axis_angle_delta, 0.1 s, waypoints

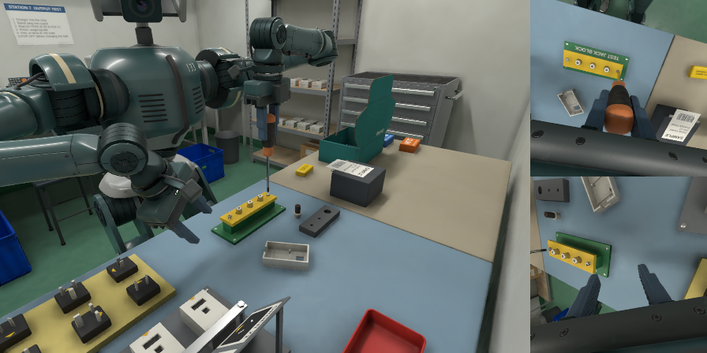R 370 -140 89, 3 49 -87, 36 -82 -45, 56. L 349 95 211, -1 0 -100, -2 100 0, 29. Base. Camera 775 -405 413, -59 68 -43, 76 65 -1

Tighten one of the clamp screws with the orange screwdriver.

right position: 0.0 0.0 0.0; rotation: 0.43 -0.67 0.60 0.8
left position: 0.0 0.0 0.0; rotation: 0.00 0.00 1.00 36.7; gripper: 0.0
base: -0.1 0.0 0.0
